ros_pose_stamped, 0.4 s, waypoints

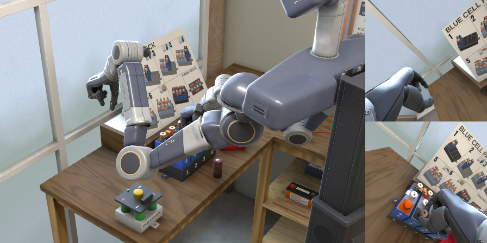R 475 60 147, 0 0 -100, 96 28 0, 9, tips 17 31 124, 15 64 125, 7 45 70, -10 42 62, -22 41 56. L 547 334 324, 0 0 -100, -97 -26 0, 14, tips 15 -26 125, 15 -67 125, 6 -44 74, -10 -40 66, -22 -39 59. Base. Camera -666 954 1085, 68 -51 -52, -60 -80 1
right_pose: {position: {x: 0.4755, y: 0.0598, z: 0.1473}, orientation: {x: -0.600, y: -0.800, z: 0.000, w: 0.003}}
right_gripper: {position: 0.0088}
right_thumb: {thumb_x: 0.0175, thumb_y: 0.0307, thumb_z: 0.1242}
right_index: {index_x: 0.0150, index_y: 0.0643, index_z: 0.1254}
right_middle: {middle_x: 0.0066, middle_y: 0.0447, middle_z: 0.0696}
right_ring: {ring_x: -0.0103, ring_y: 0.0419, ring_z: 0.0616}
right_little: {little_x: -0.0216, little_y: 0.0409, little_z: 0.0561}
left_pose: {position: {x: 0.5467, y: 0.3341, z: 0.3237}, orientation: {x: -0.794, y: 0.608, z: -0.001, w: 0.002}}
left_gripper: {position: 0.0138}
left_thumb: {thumb_x: 0.0154, thumb_y: -0.0265, thumb_z: 0.1246}
left_index: {index_x: 0.0153, index_y: -0.0669, index_z: 0.1252}
left_middle: {middle_x: 0.0065, middle_y: -0.0436, middle_z: 0.0741}
left_ring: {ring_x: -0.0097, ring_y: -0.0400, ring_z: 0.0658}
left_little: {little_x: -0.0215, little_y: -0.0388, little_z: 0.0594}
base: {forward: 0.0000, left: 0.0000, turn_left: 0.000}

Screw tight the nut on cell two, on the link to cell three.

right_pose: {position: {x: 0.4753, y: 0.0600, z: 0.1476}, orientation: {x: -0.600, y: -0.800, z: 0.000, w: 0.003}}
right_gripper: {position: 0.0064}
right_thumb: {thumb_x: 0.0005, thumb_y: 0.0339, thumb_z: 0.1241}
right_index: {index_x: 0.0299, index_y: 0.0611, index_z: 0.1253}
right_middle: {middle_x: 0.0065, middle_y: 0.0446, middle_z: 0.0697}
right_ring: {ring_x: -0.0103, ring_y: 0.0419, ring_z: 0.0615}
right_little: {little_x: -0.0212, little_y: 0.0409, little_z: 0.0563}
left_pose: {position: {x: 0.5465, y: 0.3342, z: 0.3236}, orientation: {x: -0.794, y: 0.608, z: -0.001, w: 0.002}}
left_thumb: {thumb_x: 0.0155, thumb_y: -0.0263, thumb_z: 0.1247}
left_index: {index_x: 0.0151, index_y: -0.0668, index_z: 0.1251}
left_middle: {middle_x: 0.0064, middle_y: -0.0436, middle_z: 0.0738}
left_ring: {ring_x: -0.0097, ring_y: -0.0402, ring_z: 0.0657}
left_little: {little_x: -0.0211, little_y: -0.0388, little_z: 0.0587}
base: {forward: -0.0001, left: 0.0000, turn_left: 0.001}
